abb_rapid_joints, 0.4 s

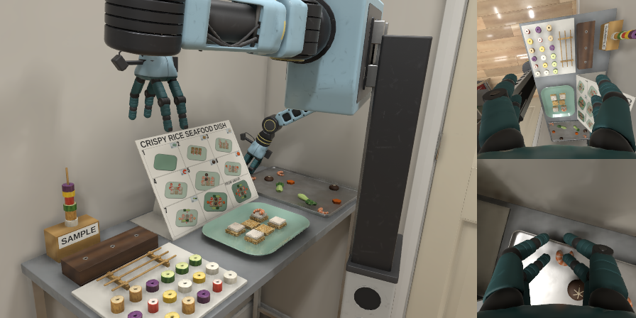R joints -5 58 -23 77 61 -33 88, 430 -478 46, 43 2 -90, 4 -100 0, 20, tips 19 -18 131, 19 18 131, -19 18 131, -19 -18 131. L joints 92 74 -84 136 -84 95 41, 341 239 391, 0 0 -100, 93 -36 0, 112, tips 19 66 131, 19 -66 131, -19 -66 131, -19 66 131. Torso joints 906. Base. Camera -134 899 560, 38 -87 -30, -91 -41 4
T_ROB_R: MoveAbsJ [-5.1,57.9,-23.3,77.2,61.2,-33.1,88.1], vmax, fine, tool0;
T_ROB_R: g_MoveTo 19.9;
T_ROB_R: Set_thumb [18.6,-18.2,131.2];
T_ROB_R: Set_index [18.6,18.0,131.2];
T_ROB_R: Set_middle [-18.6,18.0,131.1];
T_ROB_R: Set_ring [-18.6,-18.0,131.0];
T_ROB_L: MoveAbsJ [92.3,74.4,-84.1,135.9,-84.0,95.2,40.5], vmax, fine, tool0;
T_ROB_L: g_MoveTo 111.7;
T_ROB_L: Set_thumb [18.6,66.1,131.0];
T_ROB_L: Set_index [18.6,-66.1,131.0];
T_ROB_L: Set_middle [-18.6,-66.1,131.0];
T_ROB_L: Set_ring [-18.6,66.1,131.0];
Set_torso [905.6];
Set_base [0.0,0.0,0.0];

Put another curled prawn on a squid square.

T_ROB_R: MoveAbsJ [-2.4,54.4,-24.9,71.3,63.2,-31.6,82.2], vmax, fine, tool0;
T_ROB_R: g_MoveTo 10.7;
T_ROB_R: Set_thumb [18.6,-13.2,131.2];
T_ROB_R: Set_index [18.6,13.0,131.2];
T_ROB_R: Set_middle [-18.6,13.0,131.1];
T_ROB_R: Set_ring [-18.6,-13.0,131.0];
Set_base [-0.1,0.1,0.0];
